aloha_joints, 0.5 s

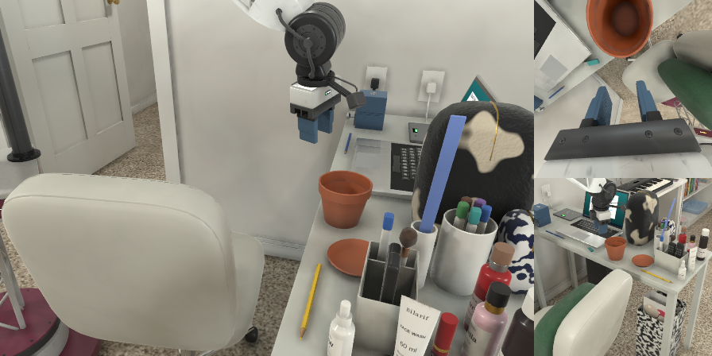R joints -47 29 13 85 10 51 22, 653 725 181, -6 13 -99, 32 -93 -15, 40. Camera 1277 254 468, -77 44 -45, 49 87 1
[-0.826, 0.499, 0.223, 1.488, 0.176, 0.885, 0.382, 0.43]

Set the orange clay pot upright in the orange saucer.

[-0.732, 0.601, 0.229, 1.383, 0.268, 0.893, 0.067, 0.43]
